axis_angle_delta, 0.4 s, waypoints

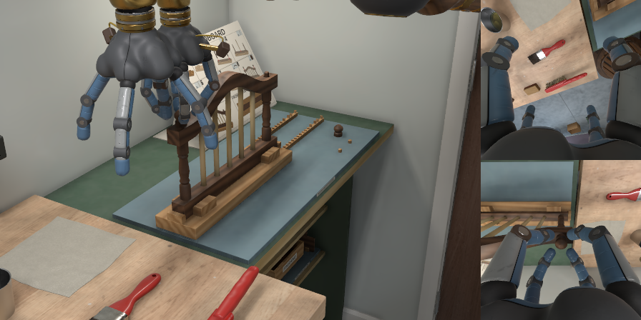R 765 121 290, 0 0 -100, 91 42 0, 41, tips 0 -31 178, 31 0 179, 0 30 178, -30 0 179. L 746 382 350, 0 0 -100, 0 -100 0, 195, tips 0 110 179, 110 0 179, 0 -110 179, -110 0 179. Base. Camera 399 1294 777, 18 -88 -44, -98 -20 -1

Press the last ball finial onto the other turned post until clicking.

right position: -5.2 -9.5 9.5; gripper: 4.2; thumb: 0.0 0.0 0.0; index: 0.0 0.0 0.0; middle: 0.0 0.0 0.0; ring: -0.1 0.0 0.0
left position: 0.0 0.0 0.0; rotation: 0.84 0.54 0.00 0.1
base: 0.0 0.0 0.0
